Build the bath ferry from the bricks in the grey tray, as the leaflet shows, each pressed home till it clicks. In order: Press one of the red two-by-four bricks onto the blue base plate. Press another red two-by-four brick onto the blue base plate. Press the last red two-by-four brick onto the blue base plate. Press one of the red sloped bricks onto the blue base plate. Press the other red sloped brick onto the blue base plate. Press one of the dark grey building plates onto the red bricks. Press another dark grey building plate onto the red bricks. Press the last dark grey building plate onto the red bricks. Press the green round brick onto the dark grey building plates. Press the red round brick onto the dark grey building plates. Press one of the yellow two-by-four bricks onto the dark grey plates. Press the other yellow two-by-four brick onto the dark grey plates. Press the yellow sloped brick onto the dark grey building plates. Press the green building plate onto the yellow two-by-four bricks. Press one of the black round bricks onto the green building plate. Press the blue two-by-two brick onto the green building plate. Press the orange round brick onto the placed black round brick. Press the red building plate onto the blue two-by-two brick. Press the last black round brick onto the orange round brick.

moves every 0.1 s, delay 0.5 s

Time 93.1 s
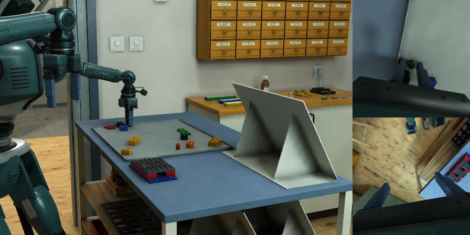C512 R423557554500600499532501595110e370514502 L443623773500600500540500408024e372551756

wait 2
L500489499e496503499
L501479496
L503477488
L505481478
L509487465
L513493454e509500501
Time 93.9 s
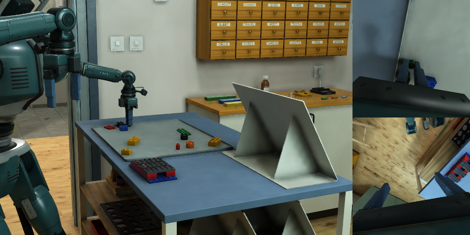C512 R423557554500600499532501595110e370514502 L443621773500600500540500408014e372551756

L515498445e515500502
L517500439e523498502
L518501437e530495502
L518500437e535493501
L517501436e544491498
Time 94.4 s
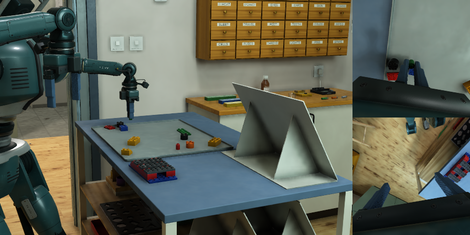C512 R423557554500600499532501595110e370514502 L447612758500600501540500409014e372550756

L518500437e549487495
L518500436
L518500436
L518500435
L517500436
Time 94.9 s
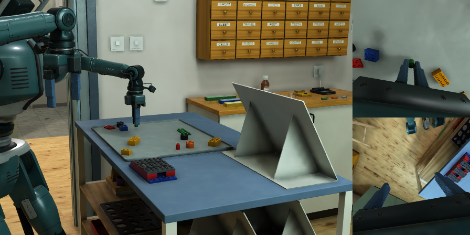C512 R423557554500600499532501595110e370514502 L456613724500600501540501409014e390546757

L517499437e558483462
L517499436e555483456
L517499435e550487451
L516500436e543492449
L517500436e538495445
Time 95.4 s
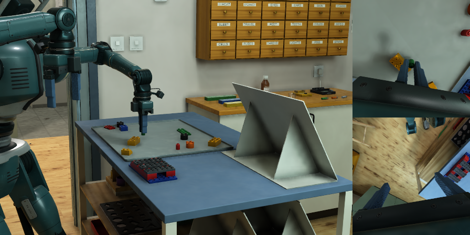C512 R423557554500600499532501595110e370514502 L465613690500600501540501409014e422537747

L517500437
L516500438
L514500443
L511501457499500500500
L508502472
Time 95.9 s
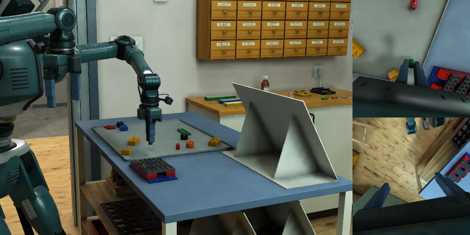C512 R423557554500600499532501595110e370514502 L475613655499600501541501409014e449531719

L504501487
L501500497
hold
hold
hold
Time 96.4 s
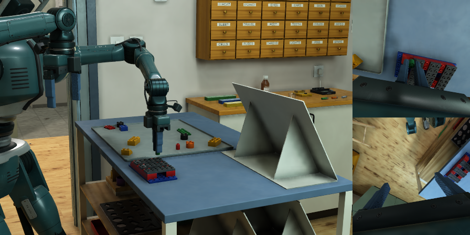C512 R423557554500600499532501595110e370514502 L482613629499600501541501409014e458533695

hold
L500501500
L500503500
L500504500
L500504500
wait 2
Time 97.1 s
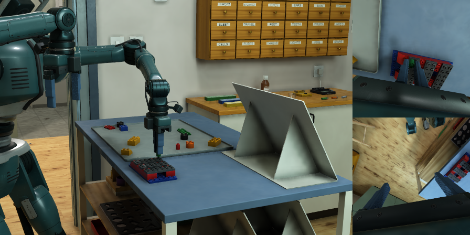C512 R423557554500600499532501595110e370514502 L482614628500600500541500409014e458533694

hold
L500504500
L500507500
L500508500
L500508500
hold
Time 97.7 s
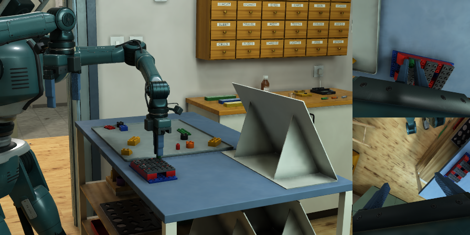C512 R423557554500600499532501595110e370514502 L482615628500600500541500409014e458533694

L500509500
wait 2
L500504500
L500501500500500500510
L500500500500500500507
hold
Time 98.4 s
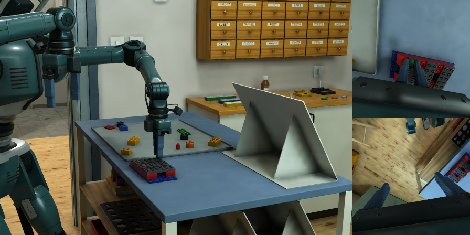C512 R423557554500600499532501595110e370514502 L482616628500600500541500409014e458534693

hold
hold
hold
L501490502
L502480506500500500506
L506479518e495485517
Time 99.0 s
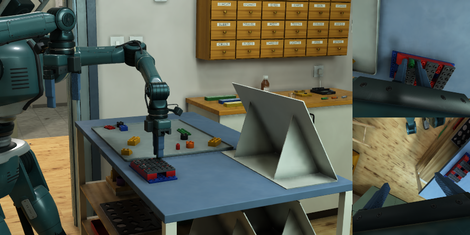C512 R423557554500600499532501595110e370514502 L482616628500600501541501409021e458534693

L511483533e492489528
L516488548e488494538
L520492558
L521500562
L521509562
L519519557
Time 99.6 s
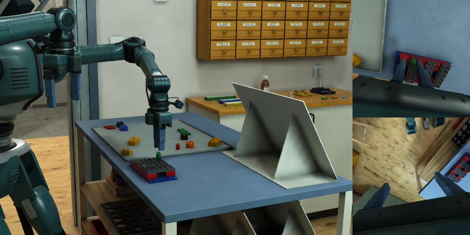C512 R423557554500600499532501595110e370514502 L484608634500600500541500409027e456529701

L517524550
L513521537
L507515522
L503508510
hold
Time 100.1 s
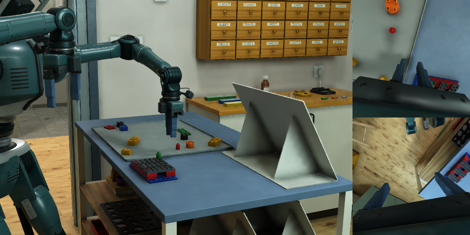C512 R423557554500600499532501595110e370514502 L494608665500600500541500409027e448532721

hold
hold
L499507501
L498513503
L499515503
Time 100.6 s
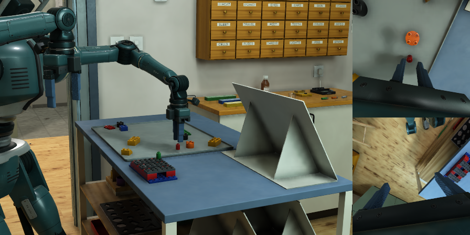C512 R423557554500600499532501595110e370514502 L499617679500600500541500409027e446536724

L500512502e502502497
L500507500e502499497
hold
hold
L500500500500500500480
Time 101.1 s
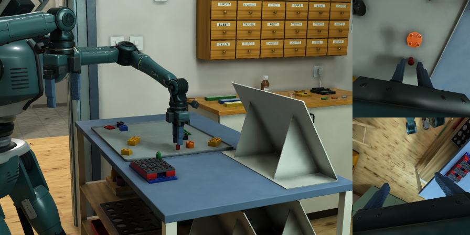C512 R423557554500600499532501595110e370514502 L498622680500600500541501409027e446537724

hold
hold
hold
hold
hold
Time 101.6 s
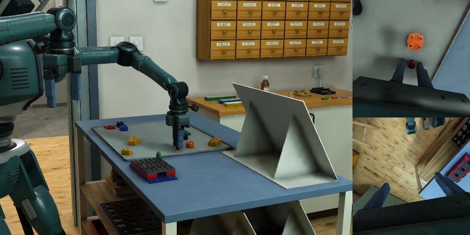C512 R423557554500600499532501595110e370514502 L498623680500600500541501409025e446537724

L498492497
L496483493
L489480481
L481482468
L475484455
L471485448
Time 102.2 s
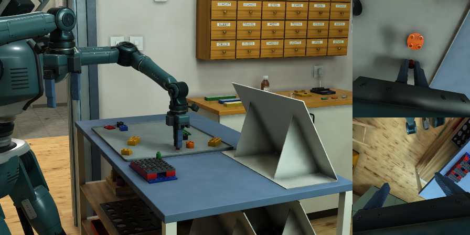C512 R423557554500600499532501595110e370514502 L498622680500600500541501409014e446536724

L468488446e513489475
L468492445
L468496444
L467499444
L469503447
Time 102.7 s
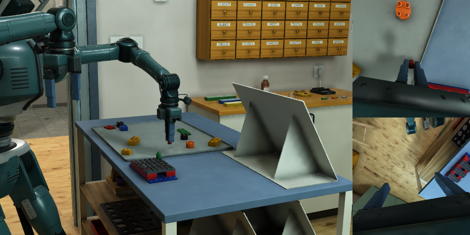C512 R423557554500600499532501595110e370514502 L488612661500600501541501409014e449532719

L472507452
L479509464
L487508478
L494505490
hold
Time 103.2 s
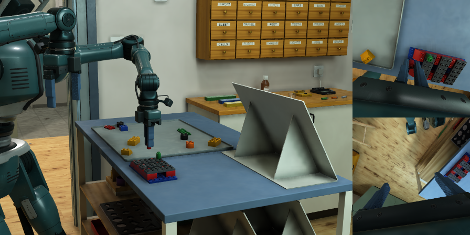C512 R423557554500600499532501595110e370514502 L470610631500600501541501409014e457530700

hold
hold
L501502500
L501503499
L501504499
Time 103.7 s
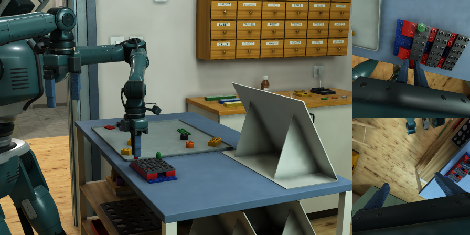C512 R423557554500600499532501595110e370514502 L464613620500600500541500409014e459532689

L500504500
L500502500
hold
hold
L500504500
L500507500e500499499
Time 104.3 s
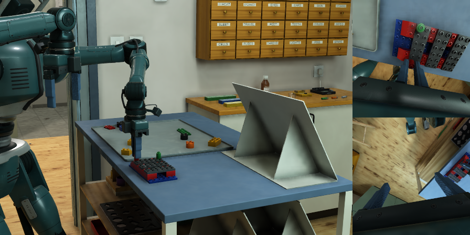C512 R423557554500600499532501595110e370514502 L464615620500600500541500409014e459533689

L500508500
L500508500
hold
hold
L500504500
L500499500500500500510
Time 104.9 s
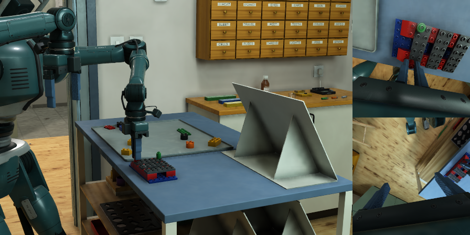C512 R423557554500600499532501595110e370514502 L464616620500600500541500409014e459532688

L500498500500500500507
hold
hold
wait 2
L500490501
L499480505500499500522
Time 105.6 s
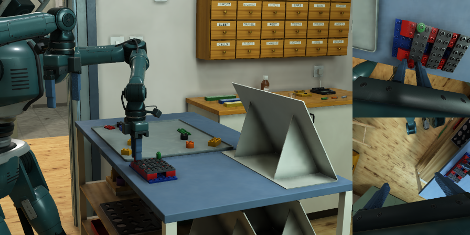C512 R423557554500600499532501595110e370514502 L464615620500600501541501409021e459532688

L498479518500496500500
L496484533500491500500
L495487549500486500500
L494489560500482500500
L493494564500479500500e473499560
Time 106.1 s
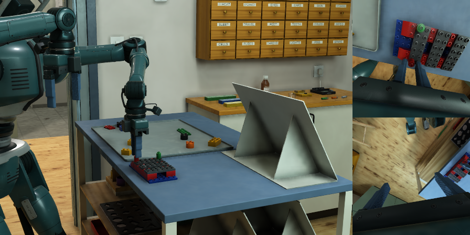C512 R423557554500600499532501595110e370514502 L464611621500600500541500409027e459530690

L493499565501478500500e467502559
L493503566501477501500e460509558
L492506566500477501500e452516557
L492509566501477500500e447519552
L492512565501478500500
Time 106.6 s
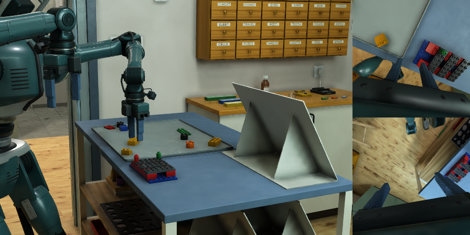C512 R423557554500600499532501595110e370514502 L461604647501600500565499424043e449527718

L493517562501481500500
L494521555501484501500
L496520540501489501500
L498515525501494500500
L499508512
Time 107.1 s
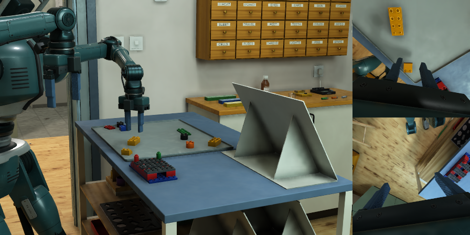C512 R423557554500600499532501595110e370514502 L456607682500600499591499458043e422535747

hold
hold
hold
L500508497
L501515495
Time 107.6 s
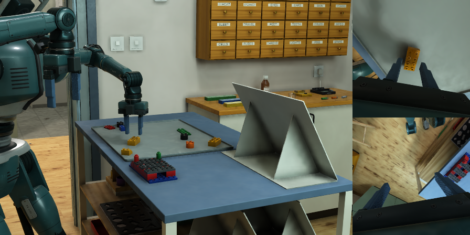C512 R423557554500600499532501595110e370514502 L454616700500600500597500474043e405542754

L501516497
L500513499
L499508500
hold
hold
L500500500500500500478
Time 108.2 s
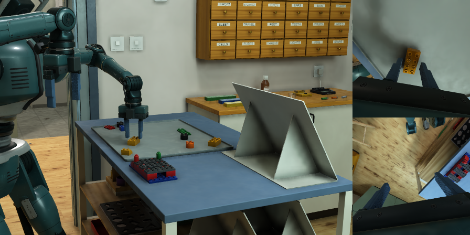C512 R423557554500600499532501595110e370514502 L454621699500600500597500474043e409541753

hold
hold
hold
hold
hold
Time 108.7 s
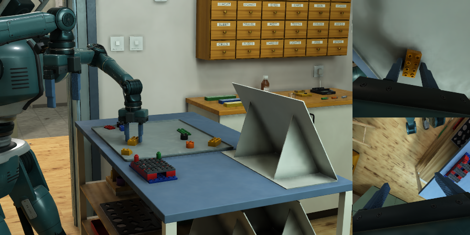C512 R423557554500600499532501595110e370514502 L454623699500600500597500474041e409541753

L501491499
L502482495500501500500
L505479483500504500500
L508480470500507500500
L512480457500510500500
L515481447500513500500
